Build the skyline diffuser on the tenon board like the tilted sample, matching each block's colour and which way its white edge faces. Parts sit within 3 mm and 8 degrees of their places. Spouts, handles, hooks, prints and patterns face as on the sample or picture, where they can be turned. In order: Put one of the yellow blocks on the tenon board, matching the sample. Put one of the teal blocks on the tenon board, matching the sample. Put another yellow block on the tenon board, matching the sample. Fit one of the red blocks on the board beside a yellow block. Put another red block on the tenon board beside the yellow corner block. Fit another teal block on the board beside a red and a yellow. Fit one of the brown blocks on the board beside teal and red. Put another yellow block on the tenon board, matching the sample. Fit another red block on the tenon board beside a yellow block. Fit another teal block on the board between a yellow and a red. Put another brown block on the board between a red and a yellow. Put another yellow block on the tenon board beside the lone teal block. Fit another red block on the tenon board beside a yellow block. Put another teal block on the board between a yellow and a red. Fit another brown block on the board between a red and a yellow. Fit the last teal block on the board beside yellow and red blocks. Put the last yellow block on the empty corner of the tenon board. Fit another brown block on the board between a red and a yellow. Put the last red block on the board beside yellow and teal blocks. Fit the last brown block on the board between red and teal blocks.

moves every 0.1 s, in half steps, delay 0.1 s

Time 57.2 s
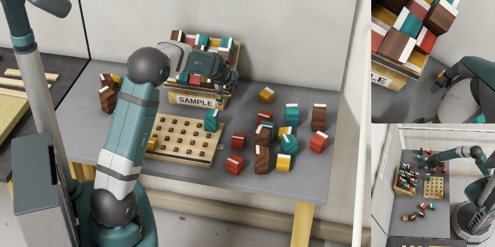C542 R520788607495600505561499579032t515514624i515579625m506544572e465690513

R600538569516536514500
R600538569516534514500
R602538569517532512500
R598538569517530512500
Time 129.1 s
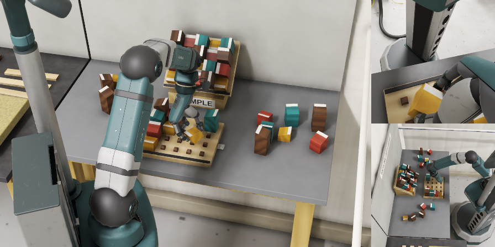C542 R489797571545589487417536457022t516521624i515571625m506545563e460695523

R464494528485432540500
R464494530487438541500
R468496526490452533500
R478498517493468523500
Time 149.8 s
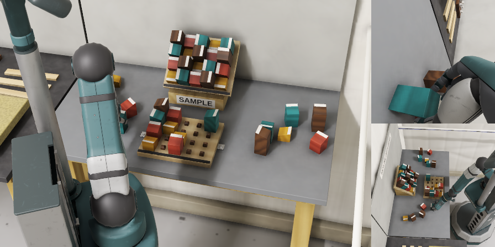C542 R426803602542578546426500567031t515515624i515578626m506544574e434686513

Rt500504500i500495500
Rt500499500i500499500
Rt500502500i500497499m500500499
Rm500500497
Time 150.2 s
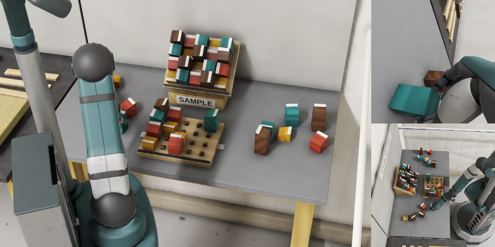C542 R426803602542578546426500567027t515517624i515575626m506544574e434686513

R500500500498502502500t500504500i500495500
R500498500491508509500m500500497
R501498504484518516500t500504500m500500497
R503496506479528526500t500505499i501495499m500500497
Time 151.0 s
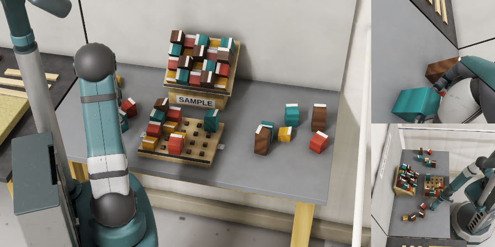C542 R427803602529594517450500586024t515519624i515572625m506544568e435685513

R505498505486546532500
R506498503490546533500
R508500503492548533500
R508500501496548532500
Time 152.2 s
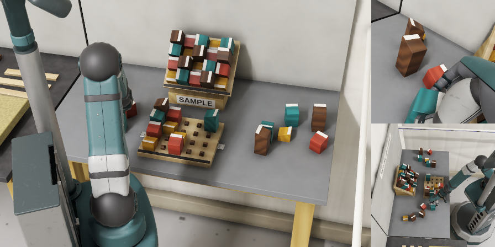C542 R427803602473596509532500595023t515519625i515571625m506544568e438686513

R500500500
Rt501506499i500494499
R500498500t502511498i501489498m500500499
R500494500t503516497i502484497m500501498
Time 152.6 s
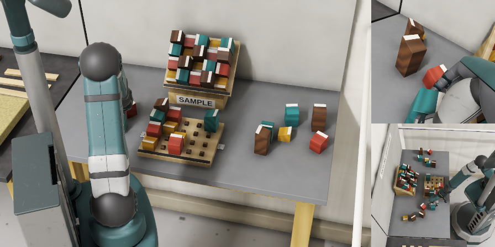C542 R427803602473596509532500595023t515520624i515571625m506544568e438686513

R498482500495492493500t502516497m500500497
R498468500490480485500t501517496i502484496m500500497
R498454498481462471500m500500497
R501446494474444463500
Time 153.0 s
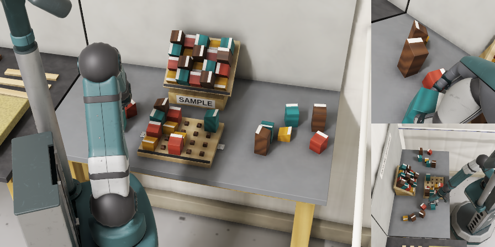C542 R428799602480598502523503597021t516520624i515570625m506544565e438684511

R504448486471434458500
R507458479469428462500
R509470473468426464500
R512478469468424468500
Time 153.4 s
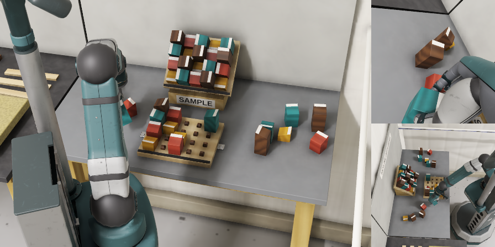C542 R430789598513597479479523595021t516521624i515570625m507544564e438683508

R514486468467424474500
R514492466467422478500
R517498464468422482500
R519498462467420488500
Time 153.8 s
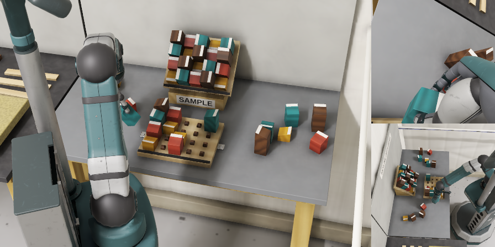C542 R434786592541588474444546568021t516521624i515570625m507544564e437684510

R523498461465420492500
R525500463464420498500
R531500464464420501500
R534496466463422507500t499516497m500501499
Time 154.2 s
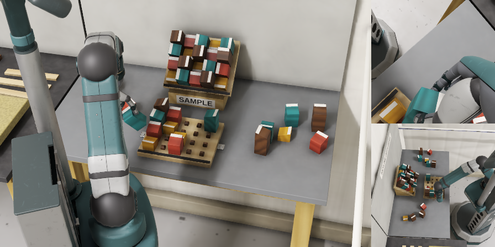C542 R439785584559579484422561515021t516521624i515570625m507544564e437686513

R538496467462422513500
R542496469463424522500
R550494472462428528500
R556492475461432535500
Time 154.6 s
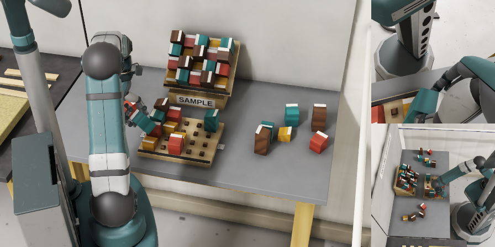C542 R448784577555584497428546449022t515520624i515570625m506545563e439688517

R563492480463436542500
R566492484466444546500
R556494489475462541500
R539496493482476528500
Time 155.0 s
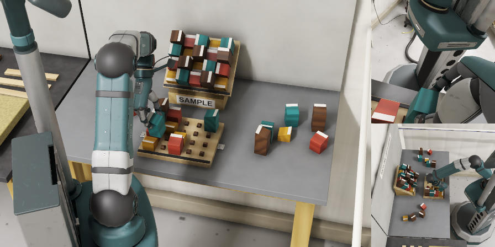C542 R459783573532595495447513416022t515520624i515570625m506545563e446692522

R519498496492488515500
hold
hold
hold
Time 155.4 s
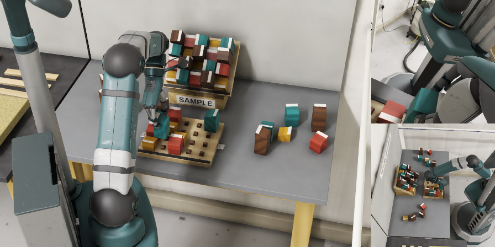C542 R465783572519598490456500410022t515520624i515570625m506545563e450694525

R500506502498500500500t502517496
R500514502498498502500
R500522500498498502500
R500526500
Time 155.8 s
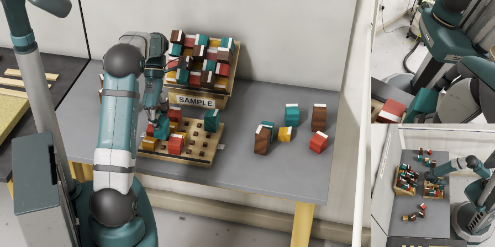C542 R464785572519598489456499410022t516521624i515570625m506545563e450695526

R500528500
R500532500
R500534498
R500534498
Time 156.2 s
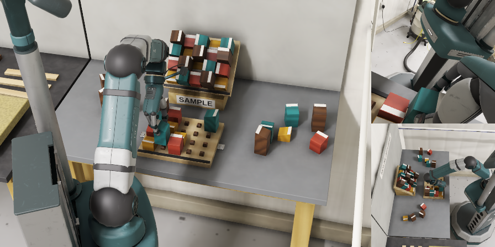C542 R464790572519598489456498410022t516521624i515570625m506545563e450697528

R500526500
R500520500
R500514500
R500510498
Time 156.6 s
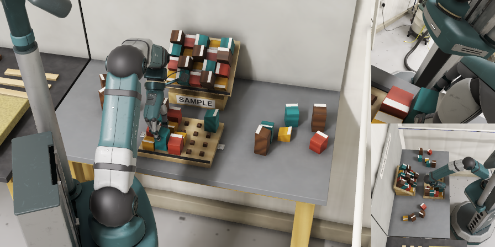C542 R464796572519598489456498410022t516521624i515570625m506545563e450700531

R500506500
hold
hold
hold
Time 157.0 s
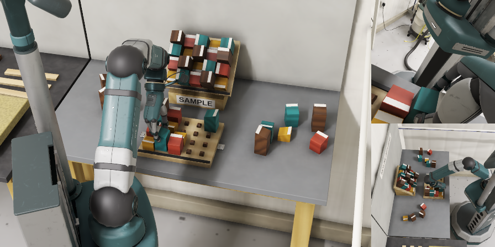C542 R464797572519598489456498410022t516521624i515570625m506545563e450700531

R500502500t500508499i501492499
R498502500500498502500t500499500i500499500
R498500500t500498500i500502500
R500498500500500500500t500496500i500504500
R500482500t500495500i500507500m500499503
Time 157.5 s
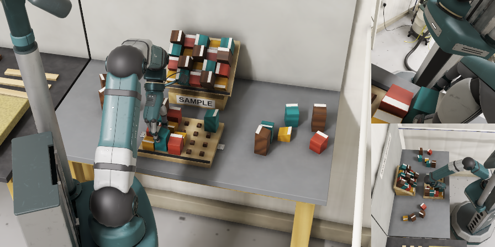C542 R464797572518598489457498410025t516518624i515572625m506545563e450700531

R500468496t499495500i500506500m500499506
R499460480503494506500t499498500
R496462465507486511500t499500500i500501500m500500506
R495478459507486511500m500500506
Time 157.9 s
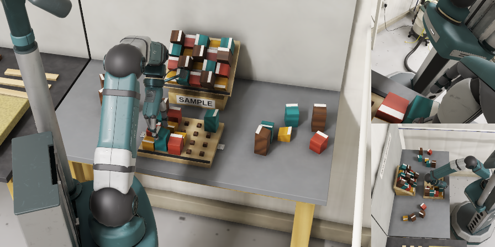C542 R464791570516598491460498408032t516514624i515579626m506544568e450697528

R494500465505490509500
R498514482
R499518494500498502500m500500501
R500518500
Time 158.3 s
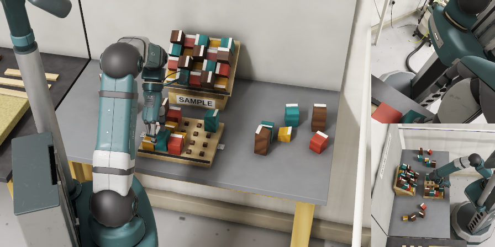C542 R463791564512599495466499406031t515515624i515579626m506544573e449691521

R500518500
R500524500
R500526502
R502528502
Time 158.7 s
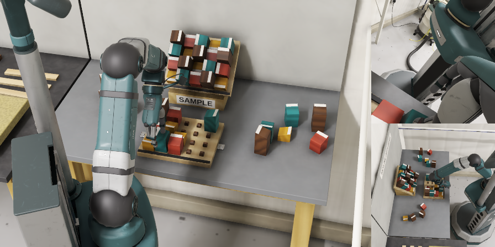C542 R462793565512599496466501406031t515514624i515579626m506544574e449692522

R502530502
R502530500
R502528500t497499502
R502512498
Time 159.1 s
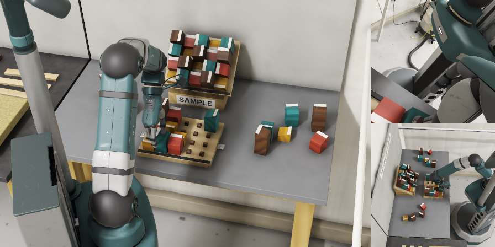C542 R462794565513599499466503406030t517516623i515579626m506544574e449692522

R500498498t496498502
R500498498
Rt496498500
hold
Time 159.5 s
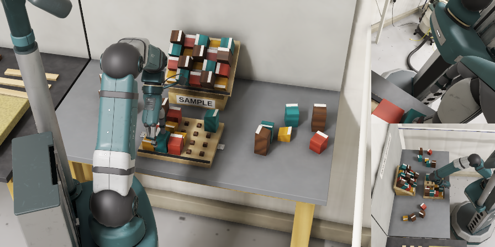C542 R462793565512599496466501406031t516515625i515579626m506544574e449692522

hold
R497482506500502498500
R490466517505506491500t497500499
R468468546513518475500t500500499
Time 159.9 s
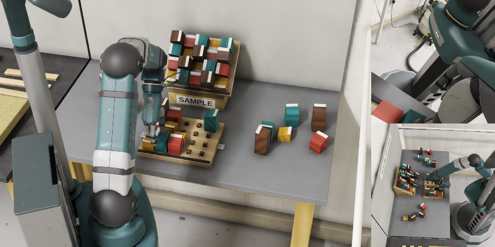C542 R462791565513599496465501406032t513514625i515579626m506544574e449692522

R448480574523530465500t502500500
R439494587529542461500t502500500
R441502587533552462500
R447504582536558468500
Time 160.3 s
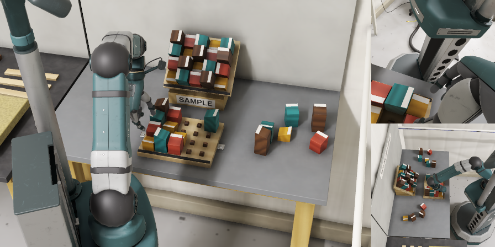C542 R454787578534594505450522416032t514514625i515578626m506544574e443692523

R454506579537562474500
R458504577539568479500
R458504575538570485500
R461502574537572491500
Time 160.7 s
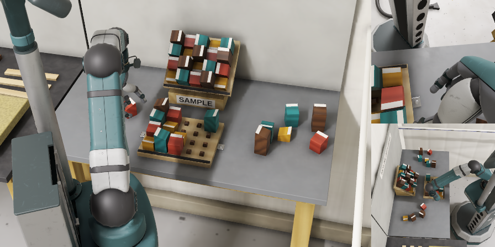C542 R442787597557582506426554460032t515514625i515578626m506544574e437695526

R463504572537572497500
R463502572538572501500
R463502572537572507500
R465500570535572512500
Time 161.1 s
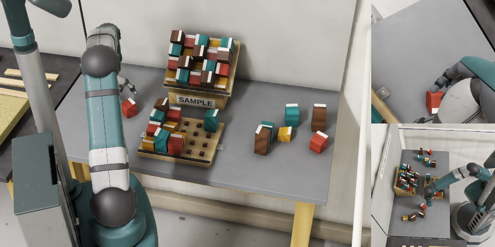C542 R434788612559581496421559516032t515514625i515578626m506544574e435698530

R467498570534572516500
R465500572534572520500
R465500574533570524500
R463498574533568528500
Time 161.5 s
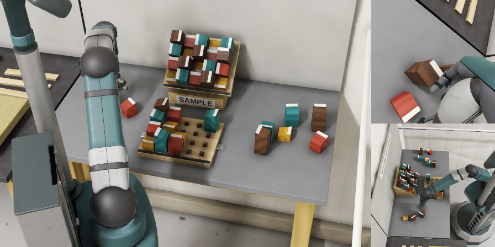C542 R426788626544589488436540566032t515514625i515578626m506544574e433701532

R462500576532564532500
R460498580530560536500
R460502580528554536500
R467502566522540531500
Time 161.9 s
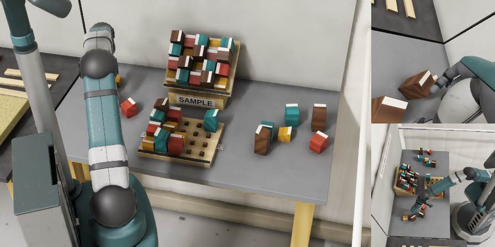C542 R417788643517598493467512594032t515514625i515578626m506544574e432705536

R478502546514526520500
R489500523507512511500
hold
R500500500502500500500
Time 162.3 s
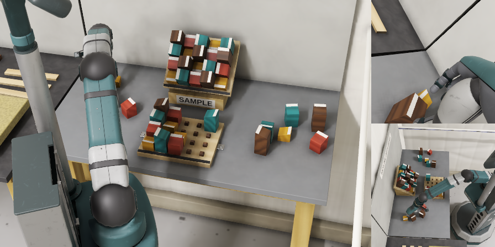C542 R412789651504600500482501598032t515514625i515578626m506544574e431710540

hold
R502502498
R502512498
R502524498502498498500
